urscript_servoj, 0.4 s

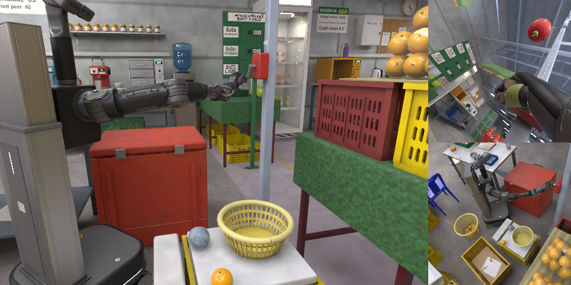R joints 109 53 61 59 -66 23 -15, 748 -345 918, 94 -8 -34, 34 9 93, 0, tips 19 53 110, 26 66 113, 7 63 115, -11 43 53, -26 43 54. Torso joints 495. Camera -470 -947 969, 82 51 -26, 53 -85 -1
servoj([1.8990, 0.9270, 1.0622, 1.0355, -1.1505, 0.4068, -0.2555])
rq_move(255)
set_thumb([0.019, 0.053, 0.110])
set_index([0.026, 0.066, 0.113])
set_middle([0.007, 0.063, 0.115])
set_ring([-0.011, 0.043, 0.053])
set_little([-0.026, 0.043, 0.054])
set_torso([0.495])

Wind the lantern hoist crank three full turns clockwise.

servoj([1.9998, 0.7294, 1.0847, 0.7917, -1.1832, 0.1932, -0.1625])
set_thumb([0.019, 0.063, 0.105])
set_index([0.025, 0.065, 0.113])
set_middle([0.006, 0.058, 0.114])
set_ring([-0.011, 0.044, 0.054])
